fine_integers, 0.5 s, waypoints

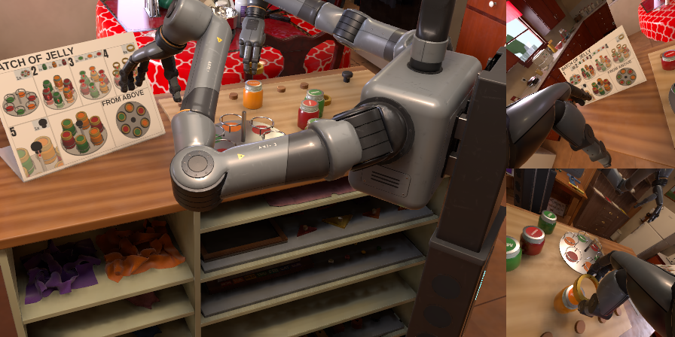R 639 -348 150, 1 -1 -100, -30 95 -1, 50, tips 17 16 124, 27 83 125, 6 82 124, -14 42 57. L 578 184 287, 0 0 -100, -100 0 0, 96, tips 17 13 122, 29 -106 123, 6 -107 125, -18 -107 121. Base. Camera -218 1117 870, 42 -73 -54, -85 -52 4
63913,-34769,15022,-4766,30992,-100,5019,1663,1608,12359,2687,8329,12478,560,8226,12441,-1350,4236,5692,57754,18397,28735,22214,-22213,-3,9600,1686,1264,12196,2906,-10598,12349,560,-10690,12459,-1799,-10702,12099,0,0,0

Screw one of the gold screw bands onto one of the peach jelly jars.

63822,-35082,10712,-4763,31004,-166,3566,1998,4512,11652,2591,6673,12299,560,6795,12136,-1329,4159,5743,57774,18438,28718,22213,-22208,5,9600,1684,1264,12196,2906,-10598,12349,560,-10691,12459,-1799,-10703,12099,-5,-5,2
